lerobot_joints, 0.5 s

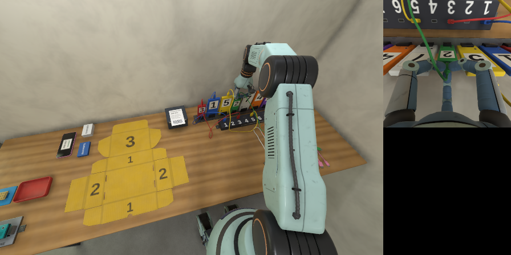R joints 20 50 58 3 65 -82, 596 -226 918, 0 0 -100, 50 87 0, 8, tips 0 -12 133, 10 6 133, -10 6 133. Torso joints 270. Base. Camera 43 192 1509, 56 -14 -82, -24 -97 0
{"j1.pos": 20.4, "j2.pos": 49.8, "j3.pos": 57.9, "j4.pos": 3.4, "j5.pos": 64.9, "j6.pos": -81.9, "grip.pos": 5, "thumb_x.pos": 0.0, "thumb_y.pos": -11.9, "thumb_z.pos": 132.8, "index_x.pos": 10.5, "index_y.pos": 5.7, "index_z.pos": 133.3, "middle_x.pos": -10.1, "middle_y.pos": 5.9, "middle_z.pos": 133.4, "t1.pos": 269.8, "forward.pos": 0.0, "left.pos": 0.0, "turn_left.pos": 0.0}

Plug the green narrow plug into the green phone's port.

{"j1.pos": 20.4, "j2.pos": 50.4, "j3.pos": 57.7, "j4.pos": 3.4, "j5.pos": 64.6, "j6.pos": -81.9, "grip.pos": 8, "thumb_x.pos": 0.0, "thumb_y.pos": 8.4, "thumb_z.pos": 115.2, "index_x.pos": -14.2, "index_y.pos": -8.2, "index_z.pos": 105.7, "middle_x.pos": 14.6, "middle_y.pos": -8.0, "middle_z.pos": 105.7, "t1.pos": 269.8, "forward.pos": 0.1, "left.pos": 0.0, "turn_left.pos": 0.0}
